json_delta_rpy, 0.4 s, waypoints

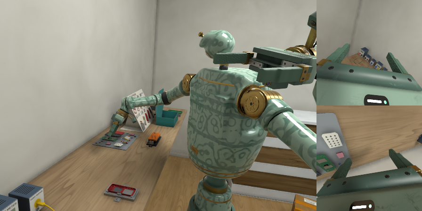R 466 -421 119, 50 14 -85, 31 89 33, 110. L 394 482 595, 100 -3 -7, -2 -99 16, 110. Base. Camera 666 784 608, -37 -90 -24, -93 36 6

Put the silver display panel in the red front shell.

{"right": {"position": {"x": -80.6, "y": -79.9, "z": 14.8}, "rotation": {"roll": -5.3, "pitch": 26.9, "yaw": -7.4}}, "left": {"position": {"x": 0.1, "y": 0.2, "z": -0.2}}, "base": {"forward": 0.1, "left": 0.1, "turn_left": 0.0}}
